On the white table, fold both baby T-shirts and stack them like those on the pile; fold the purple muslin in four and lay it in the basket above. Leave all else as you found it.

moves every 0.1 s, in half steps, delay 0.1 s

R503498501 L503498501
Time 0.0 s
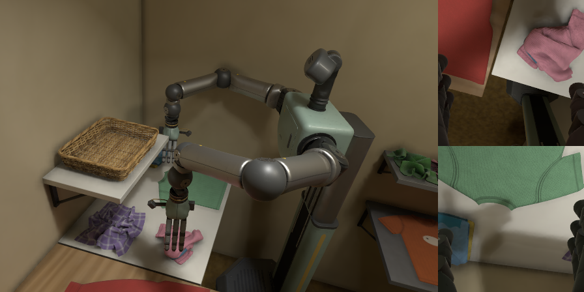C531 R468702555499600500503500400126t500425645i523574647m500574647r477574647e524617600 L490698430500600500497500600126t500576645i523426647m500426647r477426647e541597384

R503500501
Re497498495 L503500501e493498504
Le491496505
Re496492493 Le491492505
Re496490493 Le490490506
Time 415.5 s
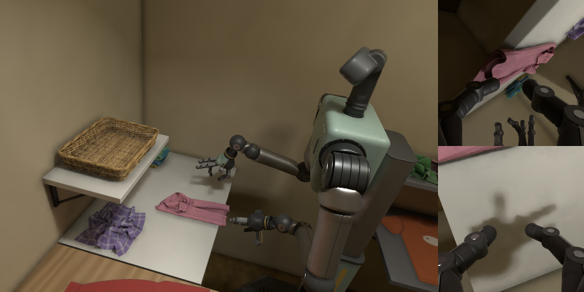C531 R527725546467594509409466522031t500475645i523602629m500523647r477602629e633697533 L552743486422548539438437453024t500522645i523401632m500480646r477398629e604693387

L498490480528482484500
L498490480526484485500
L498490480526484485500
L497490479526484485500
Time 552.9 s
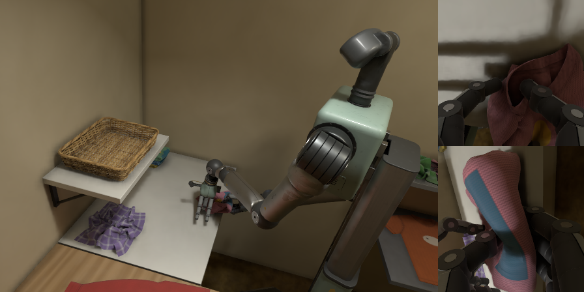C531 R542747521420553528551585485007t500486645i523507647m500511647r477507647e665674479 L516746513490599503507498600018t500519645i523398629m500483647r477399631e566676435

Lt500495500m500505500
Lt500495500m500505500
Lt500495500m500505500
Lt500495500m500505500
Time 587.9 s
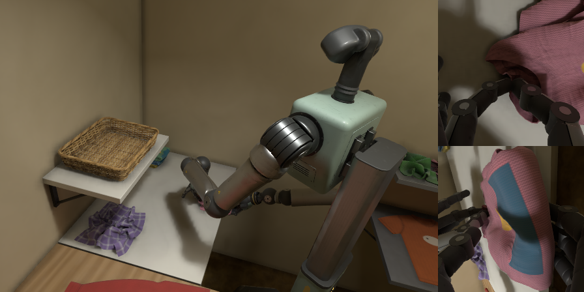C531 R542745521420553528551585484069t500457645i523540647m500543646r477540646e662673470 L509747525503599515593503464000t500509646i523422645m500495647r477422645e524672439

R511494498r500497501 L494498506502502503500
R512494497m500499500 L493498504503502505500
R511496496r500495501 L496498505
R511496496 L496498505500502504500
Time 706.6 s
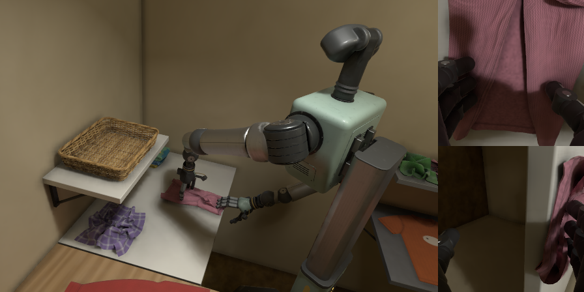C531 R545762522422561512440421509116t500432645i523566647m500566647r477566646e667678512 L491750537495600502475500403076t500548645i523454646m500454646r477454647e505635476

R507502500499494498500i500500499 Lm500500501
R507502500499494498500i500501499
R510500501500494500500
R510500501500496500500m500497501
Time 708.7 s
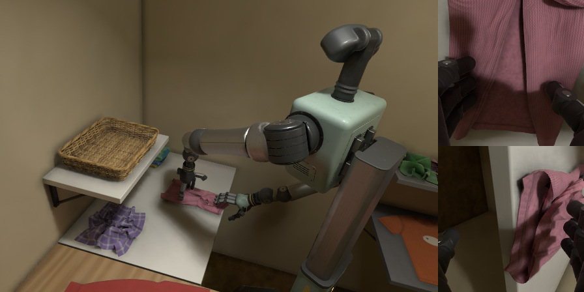C531 R540754520423562517440421514116t500432645i523566646m500566647r477566646e667678509 L491750537495600502475501403076t500548645i523454647m500454647r477454647e505635476

R478512494
R489526497500502500500 Li500500499
R496532498
R497530499
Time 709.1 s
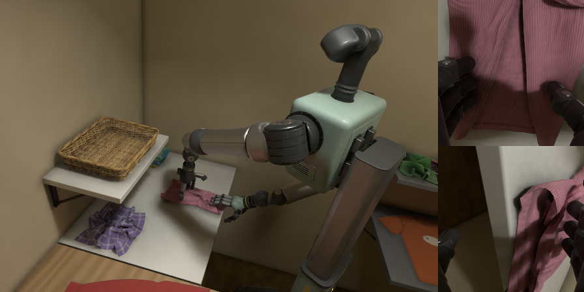C531 R536758519424562520440421516116t500432645i523566646m500566647r477566646e661680505 L491750537495600502475501403076t500548645i523454647m500454647r477454647e505635476

R499518498
hold
hold
Ri500498501 Lr500501500
Rr500499501 Lm500500499
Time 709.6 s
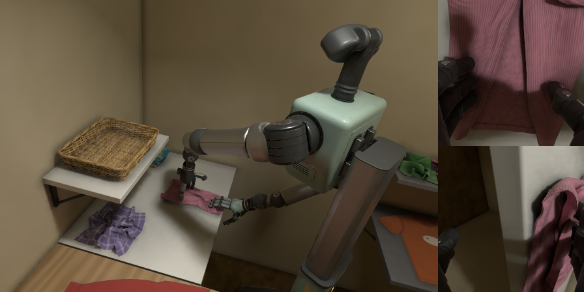C531 R536761519424562520441421516116t500432645i523567646m500566647r477567646e658680505 L491750537495600502475501403076t500548645i523454646m500454647r477454647e505635476

R500502500 Li500500501
Rr500498501
R502502499i500497501
R502502499r500497500
Ri500496501 Lr500500501
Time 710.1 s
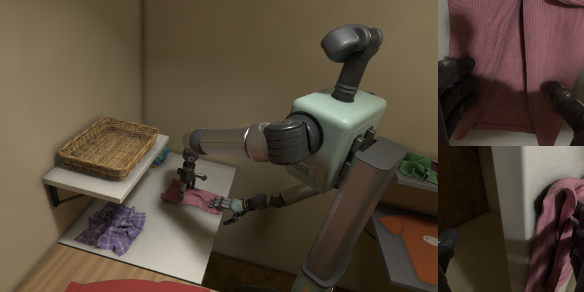C531 R536762519424561520441421516117t500432645i523568646m500567647r477567647e658680505 L491750537495600502475501403076t500548645i523454647m500454646r477454646e505635476

R500504500 Lm500500501
Rr500497501 Li500501500
Ri500496501m500498500r500496501 Lr500500499
Ri500495501 Lr500500499
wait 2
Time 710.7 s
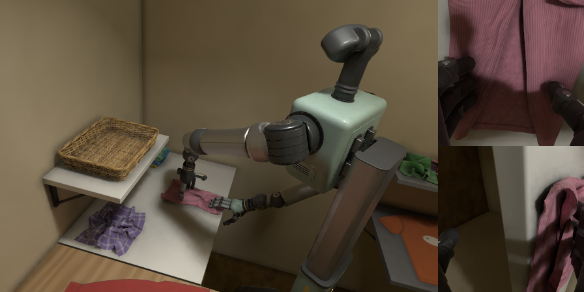C531 R536762519423561520441421516117t500432645i523567646m500567646r477567646e658680505 L491750537495600502475501403076t500548645i523454647m500454647r477454646e505635476

Rr500495502
R502504499m500498501
Ri500495502
hold
Ri500494502m500497501
hold
Rr500494501
R504504500501498497500i500494501 L502504496
R508504502501496497500i500493501
R510504501501494497500
R511504503
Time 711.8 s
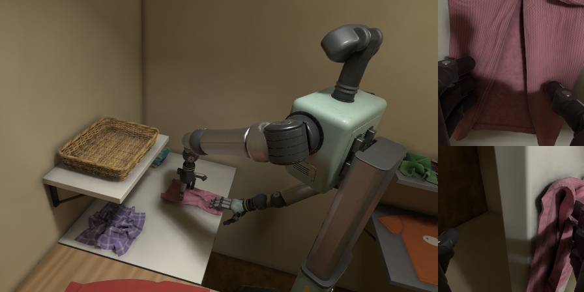C531 R536762519423561519441421514116t500432645i523566646m500566647r477566646e658680506 L491750537495600502475501403076t500548645i523454646m500454647r477454646e505635476

R511504503499496498500m500497501
R512504500498494497500
R513504502i500494502
R511506503501496497500
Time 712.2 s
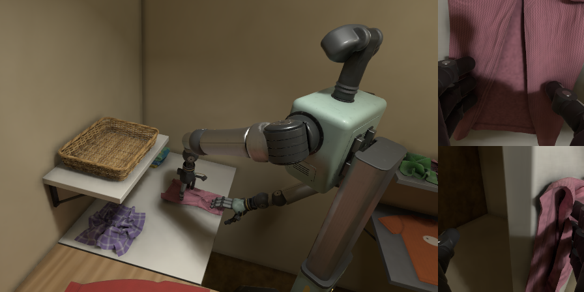C531 R537762520422561516440421512116t500432645i523566646m500566647r477566646e660680508 L491750537495600502475501403076t500548645i523454646m500454647r477454646e505635476

R510506501499494498500 Lr500500501
R510504501r500494502 L501504497
R509504499501498497500i500493502m500497500 Li500500501
hold
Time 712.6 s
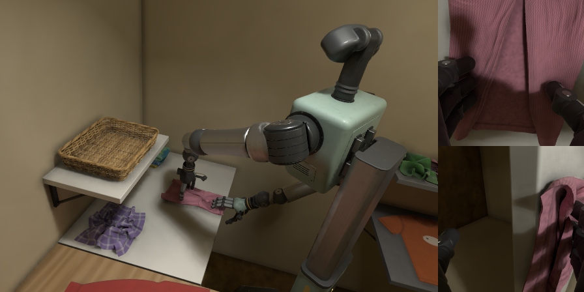C531 R539762520422561513440421511116t500432645i523567647m500566647r477567646e662679510 L491750537495600502475501403076t500548645i523454646m500454647r477454647e505635476

hold
Lt500499500
Lr500499500
hold
Ri500493501 Lr500499499
Ri500492501
Li500499500
Rm500498501 Lm500499500
R506504499r500493501 L504504495
R511504498i500493502 L509502495
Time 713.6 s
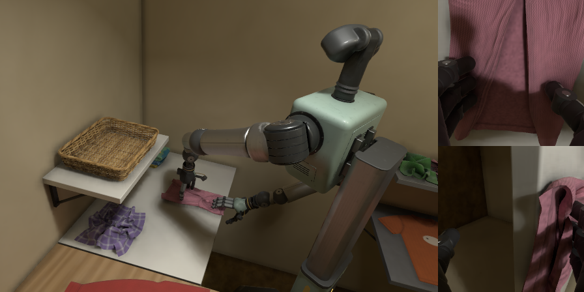C531 R539762520422561513440421510116t500432645i523566646m500566646r477566647e662679510 L491750537495600502475501403075t500547645i523454647m500454647r477454646e505635476

R516504495 L515502494
R518504494r500494501 L517502493
R519504493m500498501 L518502492
R519504493r500495501 L517502493
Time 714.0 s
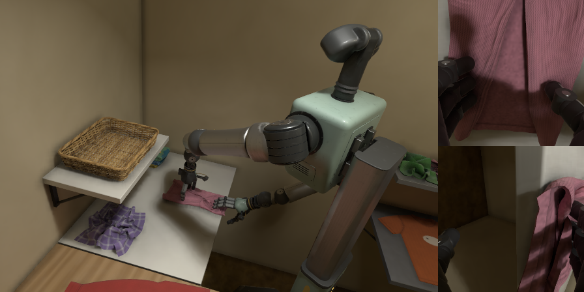C531 R541762520422561513440421510116t500432645i523566647m500566647r477565647e664679510 L493750536495600502475501403076t500547645i523453647m500454647r477454646e504635475

R518504494i500494502 L518502494i500501500
R518502494 L518502494
R518502494 L518502492
R518504494 L517502493
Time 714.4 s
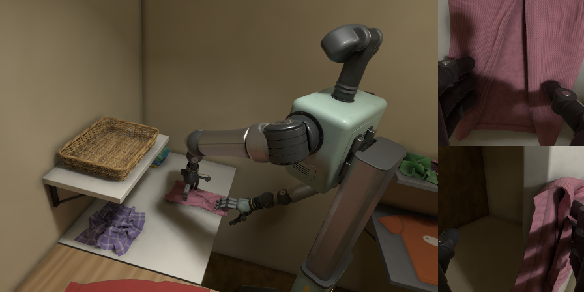C531 R544761519422561513440421510115t500432645i523566647m500566647r477565647e666678509 L496750536495600502475501403076t500547645i523454646m500454647r477454646e503635474

R518504494 L517502493m500501500
R518502494i500494501m500499500r500496502 L517502493
R516502495 L517502493
R516504495 L517502493r500500501
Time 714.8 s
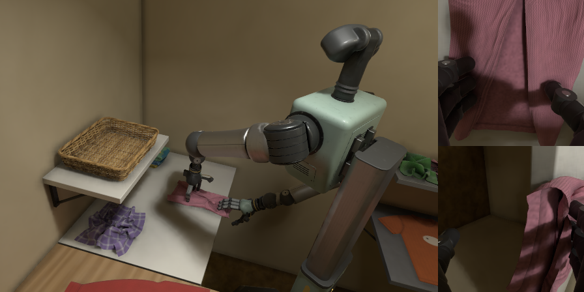C531 R547761518422561513439421510115t500432645i523565647m500565647r477565647e669678509 L499750535495600502475501403076t500547645i523454646m500454646r477454646e503636472

R516504495i500495501r500496501 L515502494
Rm500499500
R506502499i500495501 L505502497r500501500
hold
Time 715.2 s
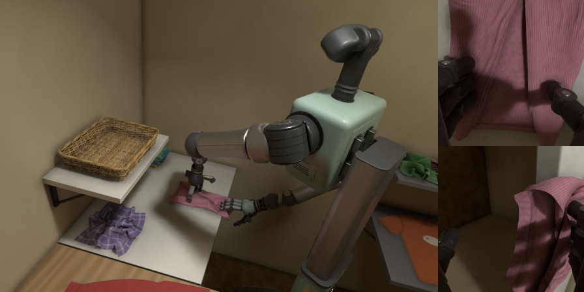C531 R549762518422561513439421510115t500432645i523565647m500566647r477565647e671677509 L502750534495600502475501403075t500547645i523454646m500454646r477454647e502636472

Rm500499500r500497500
Ri500496501
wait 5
Rm500499500r500497501
Ri500496501 L502494499r500499499
Rm500499500 L499484498
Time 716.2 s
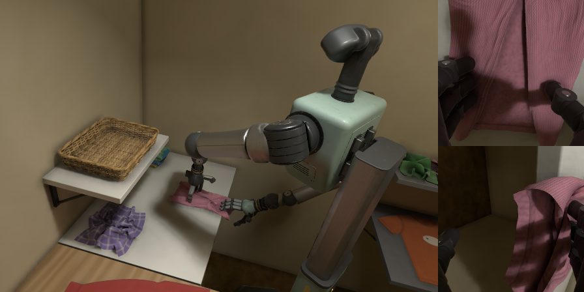C531 R549762518422562513439421510116t500432645i523565647m500566646r477566647e671677509 L502750534495600502475501403075t500547645i523454646m500454646r477454647e502636472

Ri500497500m500499500r500497501 L497474499i500500501r500499500
Rm500499500 L497468499
Rm500500501 L497474499i500499500
L499486498i500500499r500501500
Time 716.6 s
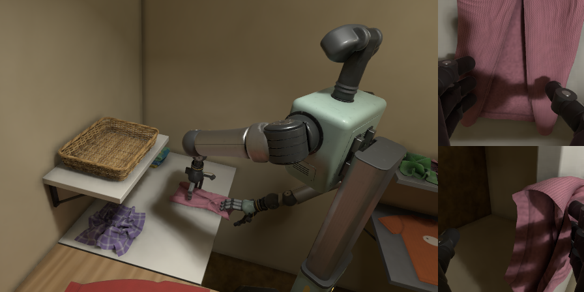C531 R549762518422562513439421510116t500432645i523566646m500566646r477566647e671677509 L501745534495600502475500403075t500547645i523454647m500454646r477453646e500634471

hold
Ri500496501m500499500
hold
L496496500t500504500i500497500m500496500r500497500
Ri500496502m500499500 L486490504502500503500t500507500i500493500m500493500r500493500
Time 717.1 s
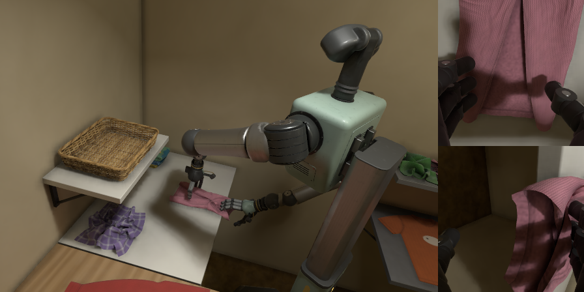C531 R549762518422562513439421510116t500433645i523566646m500566647r477566647e671677509 L501744534495600501475500403075t500547645i523454646m500454646r477454646e499633471

L478486506501500506500t500510500i500490500m500490500r500490500
L475486505t500511500i500489500m500489500r500489500
L477488504500500504500t500510500i500491500m500491500r500491500
R502502499 L478488506
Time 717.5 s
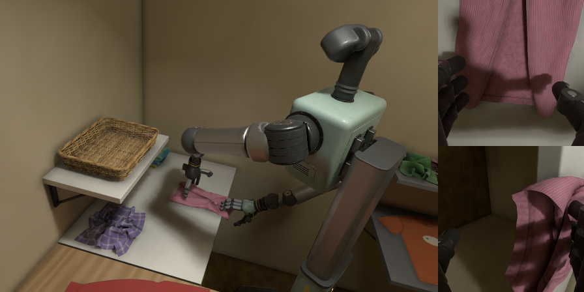C531 R549762518422562513439421510116t500433645i523566647m500566647r477566647e671677509 L496741535492600502475500403096t500557645i523443646m500443647r477443647e499631471

L475490505502500503500
Rm500498500 L473496506
Ri500496501 L473502506
L473504506
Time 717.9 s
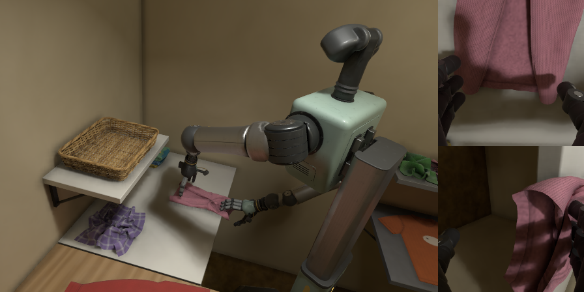C531 R549762518422562513439421510116t500433645i523566647m500566646r477566647e671677509 L490740537490599503475500403104t500562645i523439646m500440647r477439647e498630472

L480502505
L488500500
hold
hold
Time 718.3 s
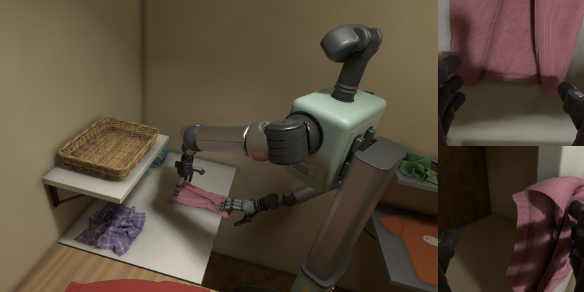C531 R549762518422561513439421510116t500432645i523566647m500566646r477566647e671677509 L486741538490599503475500403105t500562645i523439646m500440647r477439647e500630474

Rm500499501 L502498499
hold
L502502499
L501506497
Ri500496500 L501508497
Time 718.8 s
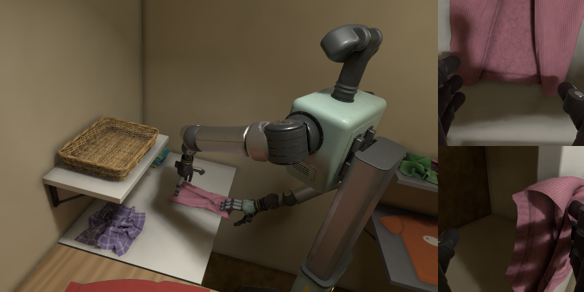C531 R549762518422561513439421510116t500432645i523566647m500566647r477566647e671677509 L486741538490599503475500403105t500562645i523439646m500440647r477439647e500630474

L501508497
hold
Ri500496501 L502502499
hold
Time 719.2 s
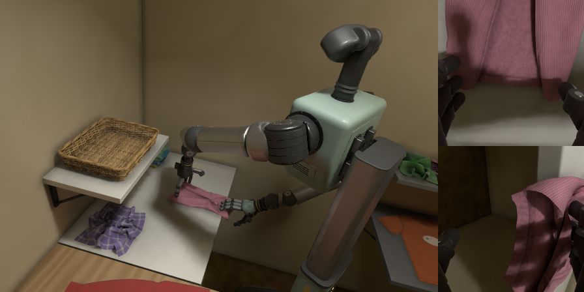C531 R549762518422562513439421510116t500432645i523566646m500566647r477566647e671677509 L486743538490599503475500403105t500562645i523439646m500440647r477439647e501631474

hold
L500502496t500497500i500502500m500501500r500501500
L500506496t500493500i500505500m500505500r500505500
L500508496t500494500i500505500m500508500r500508500
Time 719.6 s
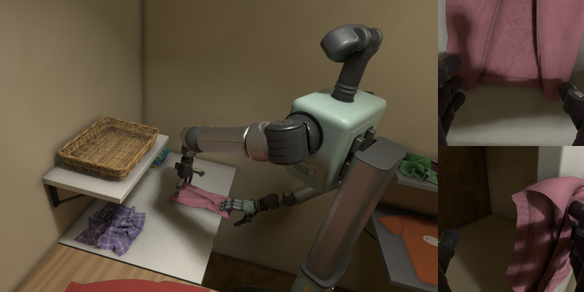C531 R549762518422562513439421510116t500432645i523566646m500566647r477566647e671677509 L486744538490599503475500403104t500562645i523440646m500440647r477440647e502632474

Rm500499500 L501508497i500506500m500505500r500505500
Ri500495502 L502510499i500506500m500505500r500505500
L502510499i500505500m500504500r500504500
L502508499t500498500r500504500
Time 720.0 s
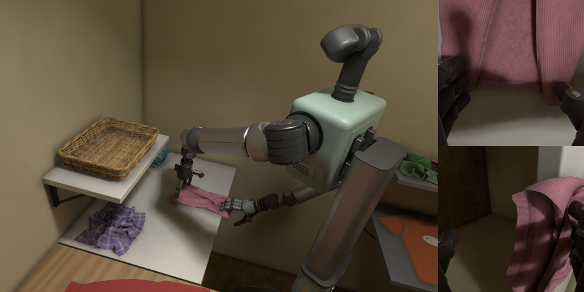C531 R549762518422562513439421510116t500432645i523566646m500566647r477566647e671677509 L486746538490599503475500403092t500557645i523446646m500446647r477446647e503633475

Rr500496500 L501508497t500497500i500502500
L499508498t500496500
L501508497t500494500i500504500m500503500r500503500
L501506497t500484500i500510500m500510500r500510500
